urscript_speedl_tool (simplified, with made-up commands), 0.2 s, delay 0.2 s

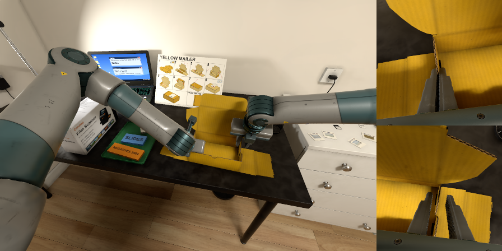R 229 492 467, 10 92 38, 97 0 -25, 26. L 19 540 499, 16 76 63, 97 0 -25, 2. Base. Head 12 40. Camera 559, 0 64 77, 100 0 0

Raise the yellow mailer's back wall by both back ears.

right: speedl(in_tool([-0.083, 0.273, 0.058, 0.00, -0.90, -0.06]), a=5)
right: rq_move(218)
left: speedl(in_tool([0.000, 0.002, 0.001, 0.00, 0.00, 0.00]), a=5)
left: rq_move(255)
set_base([0.000, 0.000, 0.00])
set_head([0.00, 0.00])
